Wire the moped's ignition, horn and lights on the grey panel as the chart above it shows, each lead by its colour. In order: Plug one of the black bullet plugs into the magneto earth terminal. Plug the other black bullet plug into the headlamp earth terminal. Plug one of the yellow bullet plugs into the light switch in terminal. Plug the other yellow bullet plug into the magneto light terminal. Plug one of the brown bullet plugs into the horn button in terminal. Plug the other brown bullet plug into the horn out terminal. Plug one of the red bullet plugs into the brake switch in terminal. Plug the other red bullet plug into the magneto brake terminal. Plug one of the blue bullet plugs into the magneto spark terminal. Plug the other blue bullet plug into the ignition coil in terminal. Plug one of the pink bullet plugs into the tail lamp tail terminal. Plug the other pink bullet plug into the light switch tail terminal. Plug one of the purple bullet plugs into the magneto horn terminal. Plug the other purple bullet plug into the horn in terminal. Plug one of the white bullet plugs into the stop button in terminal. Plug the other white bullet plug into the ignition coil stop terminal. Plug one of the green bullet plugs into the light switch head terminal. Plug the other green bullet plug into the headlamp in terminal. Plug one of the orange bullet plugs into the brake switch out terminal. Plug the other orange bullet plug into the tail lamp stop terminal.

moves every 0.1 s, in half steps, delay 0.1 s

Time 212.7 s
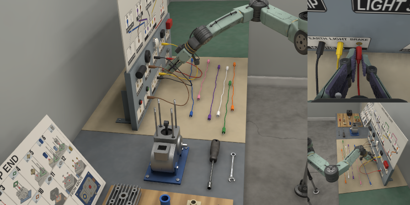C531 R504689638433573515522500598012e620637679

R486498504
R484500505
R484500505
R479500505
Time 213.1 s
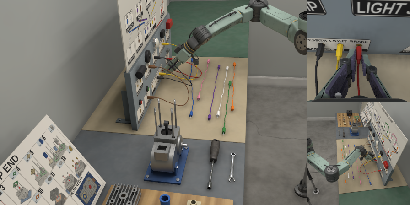C531 R503689638433573515522500598012e619637678

R479500505
R485500503
hold
hold
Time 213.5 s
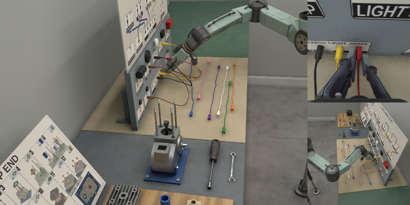C531 R502689638433573515522500598012e618637678

R495498502
R500496500e509496505
R503496499e507496504
Re505498503
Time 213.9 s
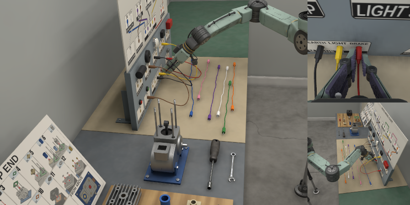C531 R502690638433573515522500598012e618637678

hold
hold
R500500500500500500500
hold
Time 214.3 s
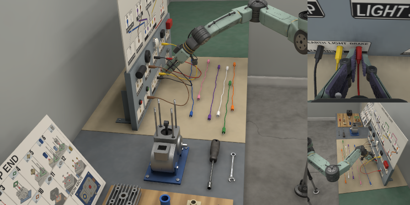C531 R502690638433572515522500598012e618637678

hold
hold
R502500501500500500510
hold
hold
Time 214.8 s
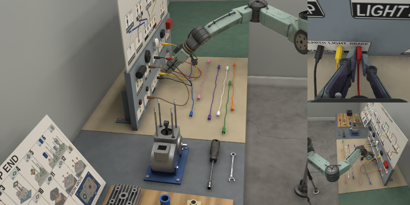C531 R502690638433572515522500598013e618637678

hold
hold
R505496498
R512490495
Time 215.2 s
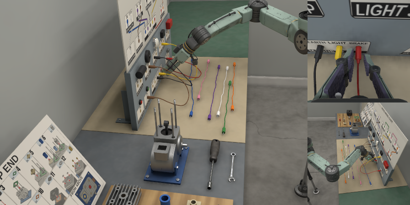C531 R502689638433572515522500598022e619637678

R530484491499498502500
R550482489500496500500
R570482486501494498500e550480516
R581484481500492496512e558472516
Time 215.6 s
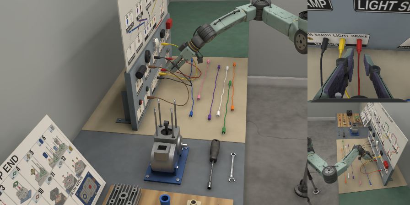C531 R511686636432572514519500598022e626635681

R593486476498490495500e568476517
R599488475498486492500e574480516
R606492474498484492500e582482513
R609490471499482490500e589484513
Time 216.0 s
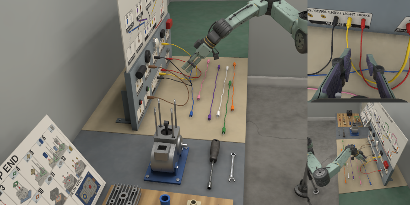C531 R529683632434575508512500599034e637631683

R613490457500476488500e582478504
R601488441500468484500
R565486415502456476500
R521482393505444471500
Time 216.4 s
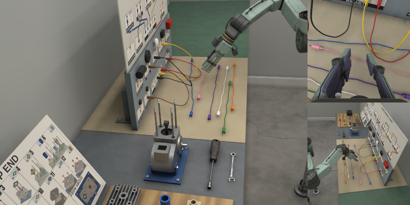C531 R550681622441580496493499600034e653627685

R479482381508438470500e370466471
R458482374510434469500e340470455
R451480374514436471500e330476436
R453482378516438475500e337484419
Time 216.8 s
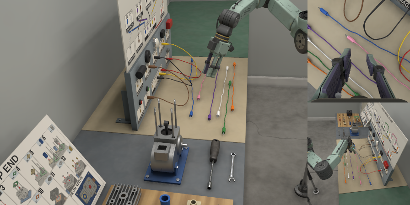C531 R546677597465592481451499587034e631620679

R454482381519438478500e347486401
R450480379521436479500e353486382
R447486381524436481500e364490365
R446494383526438487500e380496354
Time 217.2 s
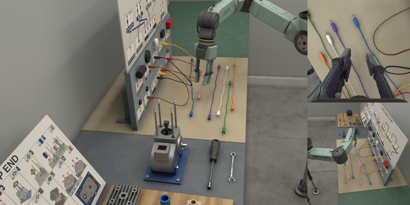C531 R536673573489598484418500557034e599617660

R445508397524446490500e402506359
R446522420521456495500e430514379
R456526451514470499500e457516417
R472522473506484501500e476512452
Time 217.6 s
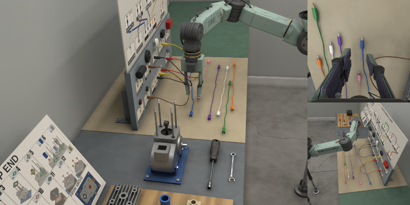C531 R524676553501600499402501522034e576619627

R485512490504494502500
R495506497
R498502499499500502500
hold
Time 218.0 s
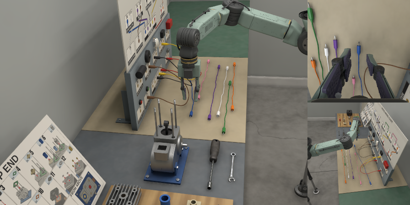C531 R522678551500600501402500519034e575620624

R499500502500500500486
R500508504500500500500
R502520508
R504542518
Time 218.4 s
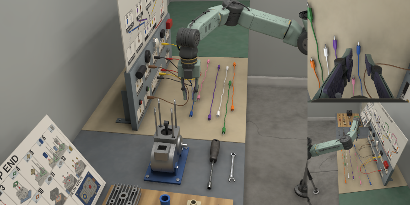C531 R522679552500600500402500519023e575620625

R505560528500502500500
R506572526e504528530
R503570520e502528522
R501556510e500522512
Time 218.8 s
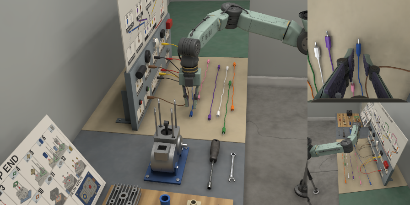C531 R523691556500600500402500520020e575625630

R502542505
R502522501
R500512500
hold
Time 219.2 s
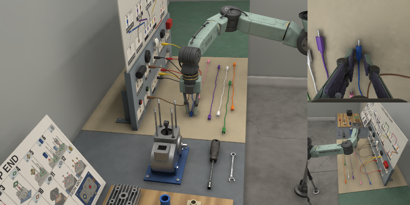C531 R524699557500600500402500520020e575629631

hold
R500498500499500502480
hold
hold
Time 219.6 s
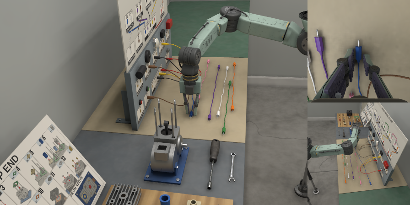C531 R523699557499600500402500520019e575629632

hold
hold
hold
hold
